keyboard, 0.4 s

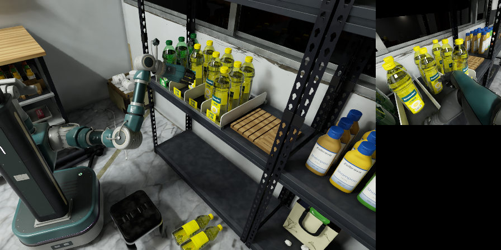R -17 534 1020, 28 65 70, 94 -5 -33, 92, tips 15 -7 124, 21 100 125, 4 100 125, -13 101 122, -27 96 106. Base. Camera 1360, 1 64 77, 100 -1 0

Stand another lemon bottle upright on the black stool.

> a73 f73 w16 k9 q2 j1
